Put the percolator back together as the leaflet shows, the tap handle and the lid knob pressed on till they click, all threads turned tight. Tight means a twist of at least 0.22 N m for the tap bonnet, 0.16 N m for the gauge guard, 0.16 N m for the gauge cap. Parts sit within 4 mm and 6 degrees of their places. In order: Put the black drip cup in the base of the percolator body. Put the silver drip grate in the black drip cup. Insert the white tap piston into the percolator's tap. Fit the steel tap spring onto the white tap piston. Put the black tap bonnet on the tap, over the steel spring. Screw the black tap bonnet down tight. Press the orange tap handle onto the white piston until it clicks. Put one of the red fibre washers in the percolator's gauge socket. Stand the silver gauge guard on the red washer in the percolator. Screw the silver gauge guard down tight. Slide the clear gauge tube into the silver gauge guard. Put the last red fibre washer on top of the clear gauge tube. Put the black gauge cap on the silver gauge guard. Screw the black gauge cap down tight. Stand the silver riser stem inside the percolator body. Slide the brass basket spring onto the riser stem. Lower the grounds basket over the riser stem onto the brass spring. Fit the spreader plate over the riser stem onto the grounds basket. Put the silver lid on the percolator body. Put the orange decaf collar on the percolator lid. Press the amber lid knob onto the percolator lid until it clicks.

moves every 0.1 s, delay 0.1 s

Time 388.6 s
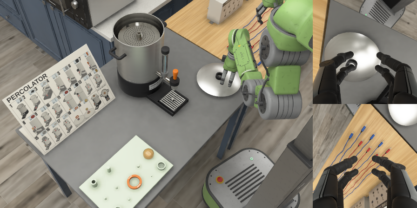C554 R645761574500600500400500504034t519475647i518525646m482525646r482475646e668718503 L593792504500600500463500407054t518535646i518465647m482465647r482535646e595723427

hold
hold
hold
R502499499
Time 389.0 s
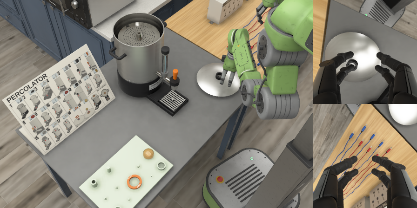C554 R644761574500600500400500504034t519475647i518525646m482525646r482475646e669718503 L592792504501600500463500407054t518535646i518465647m482465647r482535646e595723427

hold
hold
hold
hold
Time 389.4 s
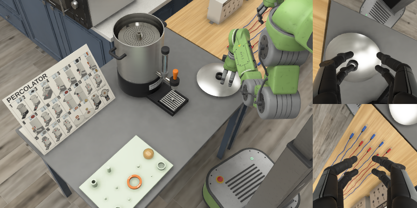C554 R645761574500600500400500504034t519475647i518525646m482525646r482475646e669718503 L593792504501600500463500407054t518535646i518465647m482465647r482535646e595723427

hold
hold
hold
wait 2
L501500499
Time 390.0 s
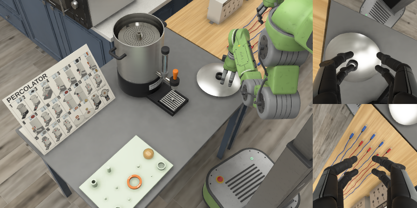C554 R645761574500600500400500504034t519475647i518525646m482525646r482475646e669718503 L593792504501600500463500407054t518535646i518465647m482465647r482535646e595723427

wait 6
L498498503
L494498508
L489501516
L484505523
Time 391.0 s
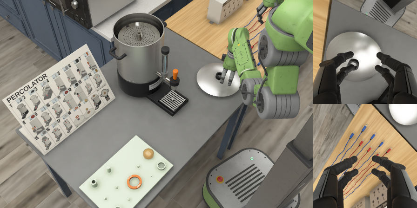C554 R645761574500600500400500504034t519475647i518525646m482525646r482475646e669718503 L592792506501600500463500407054t518535646i518465647m482465647r482535646e595723429

L481507528500501501500
L481507528
L485507521
L491507512
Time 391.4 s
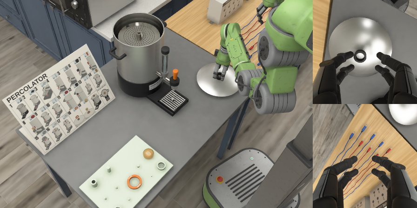C554 R645761574500600500400500504034t519475647i518525646m482525646r482475646e669718503 L585795517500600499462499408054t518535646i518465647m482465647r482535646e593723441

L496504504
L499501500
hold
hold
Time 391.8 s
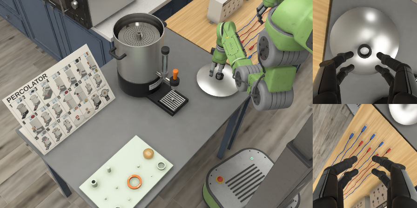C554 R645761574500600500400500504034t519475647i518525646m482525646r482475646e669718503 L582797520500600499462499408054t518535646i518465647m482465647r482535646e592724444

hold
hold
hold
hold
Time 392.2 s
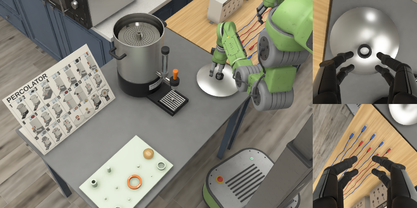C554 R645761574500600500400500504034t519475647i518525646m482525646r482475646e669718503 L582797520500600500462500408054t518535646i518465647m482465647r482535646e592724444

L500507499
L500514500501500500500
L500516499
L500513499
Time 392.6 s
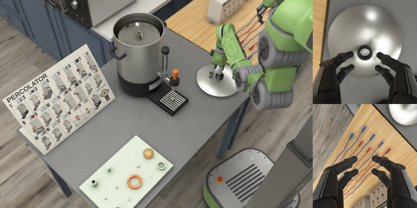C554 R645761574500600500400500504034t519475647i518525646m482525646r482475646e669718503 L582800520500600500462500408054t518535646i518465647m482465647r482535646e592724445

L500508499
hold
hold
Lt500497500i500503500m500503500r500497500
Lt500495500i500505500m500505500r500495500
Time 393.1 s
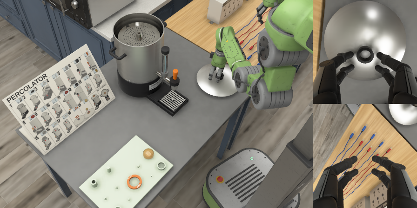C554 R645761574500600500400500504034t519475647i518525646m482525646r482475646e669718503 L582803520500600500462500408054t518535646i518465647m482465647r482535646e592726445

Lt500495500i500505500m500505500
Lt500495500i500505500m500505500r500495500
Lt500495500i500505500m500505500r500495500
Lt500495500i500505500m500505500r500495500
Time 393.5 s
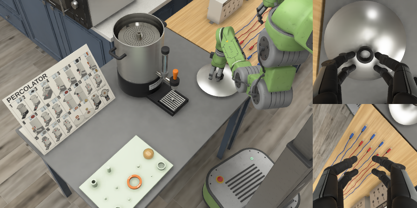C554 R645761574500600500400500504034t519475647i518525646m482525646r482475646e669718503 L582803520500600500462500408044t518529647i518470647m482470647r482530646e592726445

Lt500495500i500505500m500505500r500495500
Lt500501500i500505500m500505500r500495500
Lt500501500i500501500m500505500r500495500
Lm500505500r500495500
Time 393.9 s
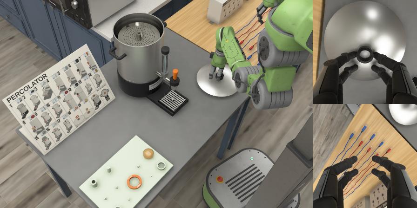C554 R645761574500600500400500504034t519475647i518525646m482525646r482475646e669718503 L582803520500600500462500408037t518526647i518474647m482476647r482524646e592726445

Lm500505500r500495500
Lm500505500r500495500
Lm500505500r500495500
Lm500505500r500495500
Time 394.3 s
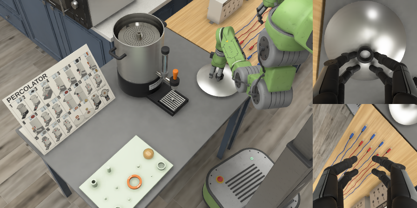C554 R645761574500600500400500504034t519475647i518525646m482525646r482475646e669718503 L582803520500600500462500408038t518527647i518474647m482482647r482518646e592726445

Lm500506500r500495500
Lm500506500r500495500
Lm500506500r500495500
Lm500506500r500495500
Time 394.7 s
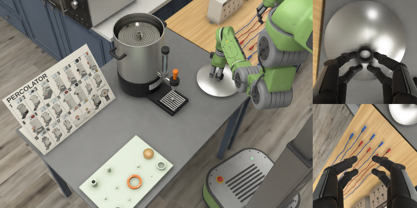C554 R645761574500600500400500504034t519475647i518525646m482525646r482475646e669718503 L582803520500600500462500408038t518527647i518474647m482488647r482512647e592726445

Lm500506500r500495500
Lr500495500
Lt500496499i500506499m500505498r500496498
Lt500489497i500516495m500514492r500487493
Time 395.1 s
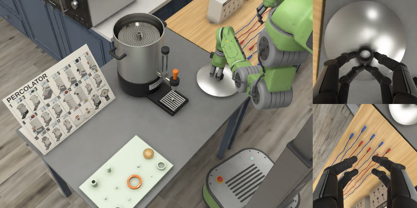C554 R645761574500600500400500504034t519475647i518525646m482525646r482475646e669718503 L582803520500600500462500408038t518527647i518474647m482494647r482508647e592726445

Lt500483494i500524491m500522487r500479488
Lt500483494i500526490m500523486r500478487
Lt500483494i500526490r500477487
hold
Lr500478488
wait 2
L500489499
L499478499
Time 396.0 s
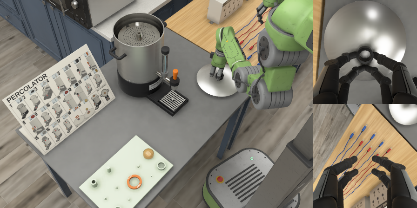C554 R645761574500600500400500504034t519475647i518525646m482525646r482475646e669718503 L582803520500600500462500408033t518525646i518476646m482496646r482506645e592726445

L496465502
L492456503
L486448506
L480447508
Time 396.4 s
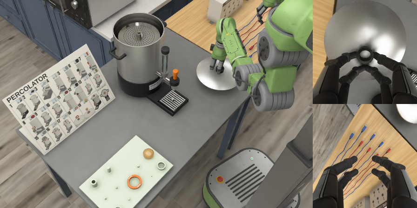C554 R645761574500600500400500504034t519475647i518525646m482525646r482475646e669718503 L580789521500600501462501408033t518525646i518476646m482496646r482506645e592722444

L476448510
L474448512
L473448513
L473449514
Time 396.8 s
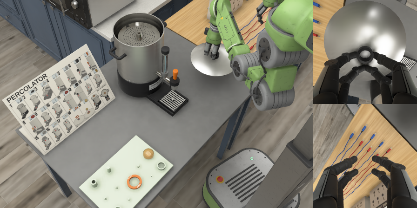C554 R645761574500600500400500504034t519475647i518525646m482525646r482475646e669718503 L570768526500600501462501408033t518525646i518476646m482496646r482506645e589714449

L475449514
L476448514
L476448514
L476449514
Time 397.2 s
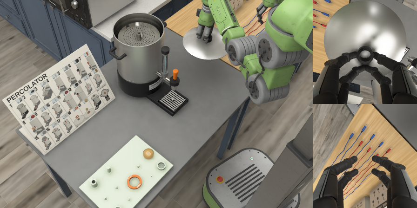C554 R645761574500600500400500504034t519475647i518525646m482525646r482475646e669718503 L560748532500600501462500408033t518525646i518476646m482496646r482506645e584702458

L475449514
L474449513e482466524
L470452511
L465456509500500500500
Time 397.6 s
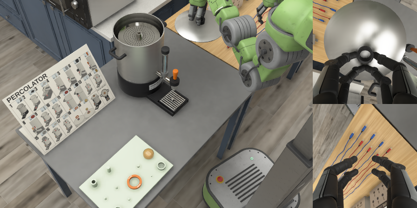C554 R645761574500600500400500504034t519475647i518525646m482525646r482475646e669718503 L549728538500600500462500408033t518525646i518476646m482496646r482506645e578688467

L458463505e474473520
L452469501e471479517
L447478495
L446485490
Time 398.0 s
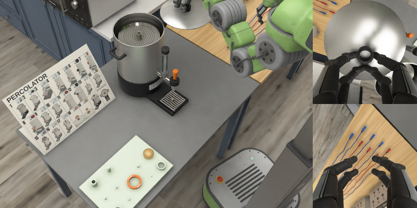C554 R645761574500600500400500504034t519475647i518525646m482525646r482475646e669718503 L532714541500600500462500408033t518525646i518476646m482496646r482506645e567676475

L446493484
L447497480
L448500476
L449502474
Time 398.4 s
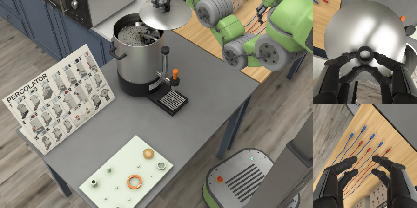C554 R645761574500600500400500504034t519475647i518525646m482525646r482475646e669718503 L509712534501600500462500408033t518525646i518476646m482496646r482506645e555672476

L452503472
L455504472
L463505476
L472506481
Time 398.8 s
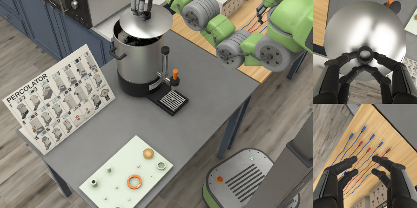C554 R645761574500600500400500504034t519475647i518525646m482525646r482475646e669718503 L489714524501600500462500408033t518525646i518476646m482496646r482506645e544672472

L484507488
L493507493
L499504497
hold
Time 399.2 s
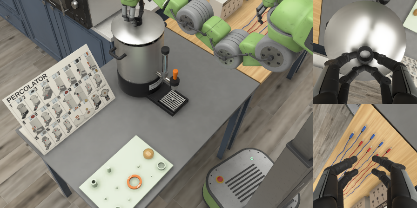C554 R644761574500600500400500504034t519475647i518525646m482525646r482475646e669718503 L482717519500600500462500408033t518525646i518476646m482496646r482506645e539674470

hold
hold
hold
hold
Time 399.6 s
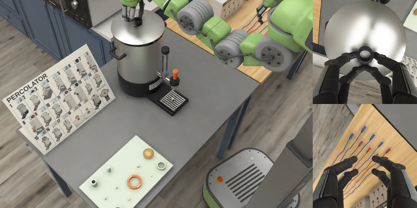C554 R645761574500600500400500504034t519475647i518525646m482525646r482475646e669718503 L483717520500600500462500408033t518525646i518476646m482496646r482506645e539674470

L503498498
hold
hold
hold
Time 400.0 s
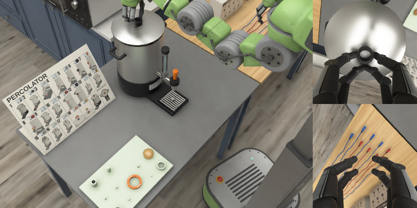C554 R645761574500600500400500504034t519475647i518525646m482525646r482475646e669718503 L483717519500600500462500408033t518525646i518476646m482496646r482506645e539675470

hold
hold
hold
L503499499
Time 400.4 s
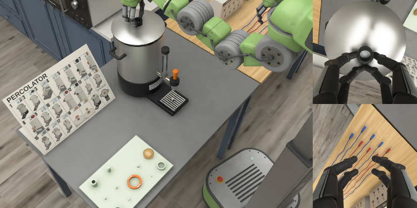C554 R645761574500600500400500504034t519475647i518525646m482525646r482475646e669718503 L483717520500600500462500408033t518525646i518476646m482496646r482506645e539675470

L503500499500500499500
L504501499
L503501499e500504503
L503503499
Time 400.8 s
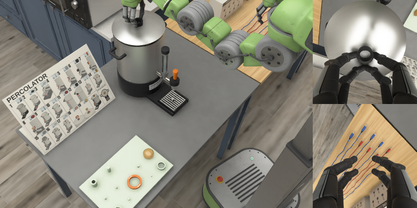C554 R645761574500600500400500504034t519475647i518525646m482525646r482475646e669718503 L483718520501600500462500408033t518525646i518476646m482496646r482506645e539675470

L502503499
L501502499
L501502498
L502500498
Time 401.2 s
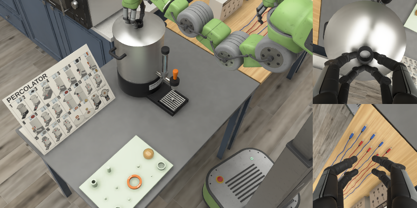C554 R645761574500600500400500504034t519475647i518525646m482525646r482475646e669719503 L483720520501600500462500408033t518525646i518476646m482496646r482506645e539677470

hold
hold
hold
hold
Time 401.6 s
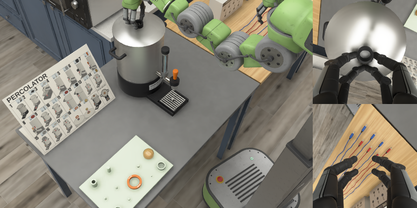C554 R645761574500600500400500504034t519475647i518525646m482525646r482475646e669719503 L483720520501600500462500408033t518525646i518476646m482496646r482506645e539678470

L502499499t500489497i500516495m500514493r500486493
Lt500498499i500503499m500503499r500497499
Lt500501500i500499500m500499500r500501500
Lt500501500i500499500m500499500r500501500
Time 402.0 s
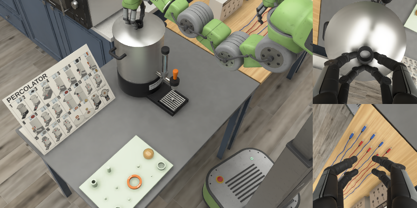C554 R645761574500600500400500504034t519475647i518525646m482525646r482475646e669719503 L484720520501600500462500408035t518526646i518475646m482495646r482507646e539678470

Lt500502500i500498500m500498500r500502500
Lt500502500i500498500r500502500
Lt500507500i500493500m500490500r500510500
Lt500510500i500491500m500481500r500520500
Lt500507500i500493500m500477500r500520500
Lt500501500i500498500r500515500
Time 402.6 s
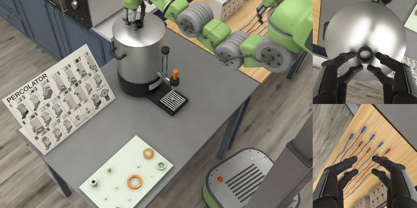C554 R645761574500600500400500504034t519475647i518525646m482525646r482475646e669719503 L484720520501600500462501408050t518534646i518468647m482485646r482517646e539677470

Lt500497500i500502500
Lt500496500
hold
hold
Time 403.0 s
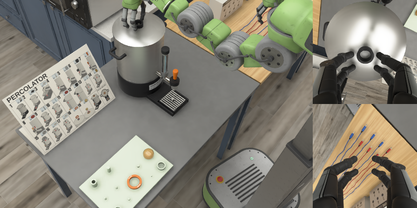C554 R645761574500600500400500504034t519475647i518525646m482525646r482475646e669719503 L484720520501600500462501408050t518533646i518467647m482468646r482532646e539677470

hold
L501490498
L501481497
L499477490500500501500
L497481481t500503500i500497500m500496500r500503500
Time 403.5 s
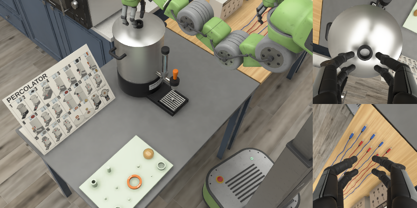C554 R645761574500600500400500504034t519475647i518525646m482525646r482475646e669719503 L483716519501600500462501408049t518532646i518467647m482468646r482532646e539675470

L494487467t500509500i500492500m500491500r500509500
L491493454t500509500i500491500m500491500r500509500
L489502446m500493500
L488508443500499500500
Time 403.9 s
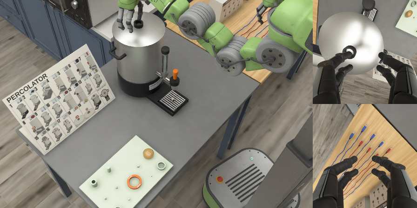C554 R645761574500600500400500504034t519475647i518525646m482525646r482475646e669719503 L480711505500600500462500408065t518541646i518460647m482460647r482540646e539673463

L490514443
L492519445499499500500
L494524446499499500500e506518473
L496528448499498500500e508517473
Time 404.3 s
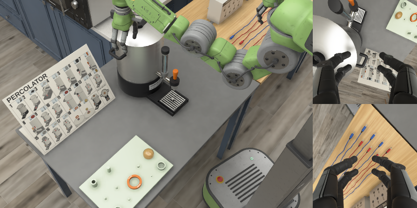C554 R645761574500600500400500504034t519475647i518525646m482525646r482475646e669719503 L476718482499600501463500407067t518542646i518458647m482458646r482541646e541680450

L497530450
L498532452
L498533453499499500500e508522478
Re499498501 L499535453e508523479
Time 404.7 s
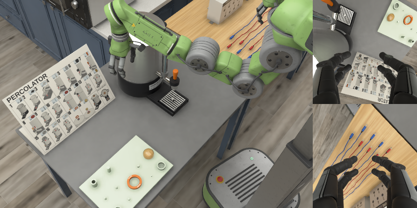C554 R645761574500600500400500504034t519475647i518525646m482525646r482475646e669718503 L474731462499600501464500407068t518542646i518458647m482458646r482541646e544689439

L499535453500498500500
L500535453
L500534453
L501533453499499500500
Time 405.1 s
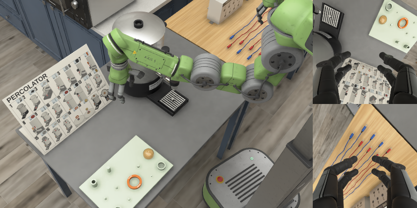C554 R645761574500600500400500504034t519475647i518525646m482525646r482475646e669718503 L474745443500600501466501406068t518542646i518458647m482458646r482541646e547699430

L501533453
L501533453499498501500
L502534453
L503533453
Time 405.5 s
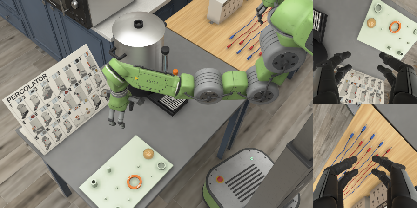C554 R645761574500600500400500504034t519475647i518525646m482525646r482475646e669718503 L473760424500600500468500405068t518542646i518458647m482458646r482541646e549708422

L505533453
L505533453500499501500
L506534454
L506535454499499500500
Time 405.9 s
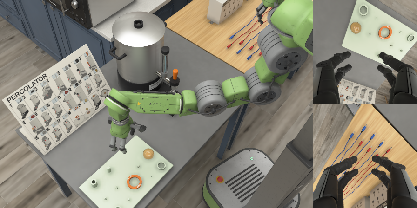C554 R645761574500600500400500504034t519475647i518525646m482525646r482475646e669718503 L475774405500600501469500405068t518542646i518458647m482458646r482541646e551716415

L507537456
L506538459
L506538467
L505536475
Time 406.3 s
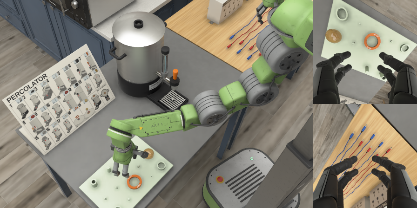C554 R645761574500600500400500504034t519475647i518525646m482525646r482475646e669718503 L477789387501600500470500405068t518542646i518458647m482458646r482541646e551720408

L504530485
L502522493
L501511498
hold
